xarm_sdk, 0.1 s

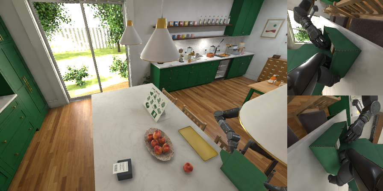R 542 -203 49, 60 -22 -77, 34 94 0, 47, tips 15 16 124, 21 77 126, 4 77 125, -13 78 122, -28 81 110. L 614 2 51, 61 -22 -76, 34 94 0, 19, tips 15 -30 125, 21 -63 126, 4 -65 125, -13 -65 122, -27 -67 109. Base. Camera 1397 -211 1042, -53 -66 -53, -77 63 -1
right.set_servo_cartesian([541.5, -203.3, 49.1, -180.0, 40.0, 160.1])
right.set_gripper_position(413)
right.move_thumb(14.9, 15.8, 124.4)
right.move_index(20.9, 77.5, 125.6)
right.move_middle(4.1, 77.3, 125.4)
right.move_ring(-12.6, 78.1, 121.8)
right.move_little(-27.7, 80.7, 109.6)
left.set_servo_cartesian([613.9, 1.7, 51.5, 180.0, 40.5, 159.9])
left.set_gripper_position(172)
left.move_thumb(15.1, -29.6, 124.8)
left.move_index(20.7, -62.8, 125.9)
left.move_middle(4.0, -65.1, 125.2)
left.move_ring(-12.9, -65.4, 121.8)
left.move_little(-27.3, -67.4, 109.0)
base.move(0.0, 0.0, 0.0)

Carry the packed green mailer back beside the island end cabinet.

right.set_servo_cartesian([541.5, -203.4, 49.3, -180.0, 40.0, 160.1])
right.set_gripper_position(342)
right.move_thumb(14.9, 19.8, 124.4)
right.move_index(20.9, 72.0, 125.6)
right.move_middle(4.1, 72.3, 125.4)
right.move_ring(-12.6, 73.1, 121.8)
right.move_little(-27.7, 77.2, 109.6)
left.set_servo_cartesian([614.0, 1.5, 51.8, 180.0, 40.5, 159.9])
left.set_gripper_position(85)
left.move_thumb(15.1, -34.6, 124.3)
left.move_index(20.7, -55.8, 125.5)
left.move_middle(4.0, -60.1, 125.2)
left.move_ring(-13.0, -59.3, 121.8)
left.move_little(-27.3, -62.8, 109.0)
base.move(-0.1, -0.1, 0.0)
